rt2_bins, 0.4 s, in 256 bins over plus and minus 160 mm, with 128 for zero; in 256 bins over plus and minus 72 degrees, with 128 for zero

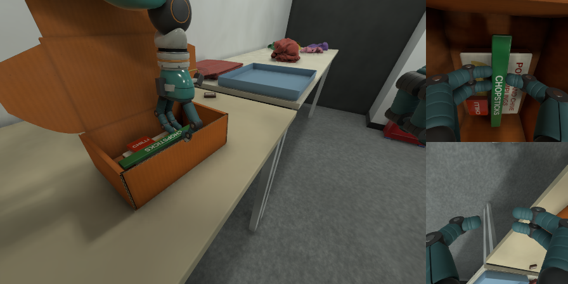R 347 -239 154, 7 14 -99, -1 99 14, 43, tips 0 -31 129, 12 29 130, -12 29 130. L 540 81 39, -7 4 -100, -64 -77 2, 17, tips 0 20 130, 12 -14 130, -12 -14 130. Base. Head 0 35. Camera 196 0 257, 82 0 -57, 0 -100 0

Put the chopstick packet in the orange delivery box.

0 128 128 128 128 128 128 168 128 128 128 128 128 128 128 128 128 128 128 122 128 128 128 251 128 128 128 128 128 128 128 128 128 128 128 128 128 128
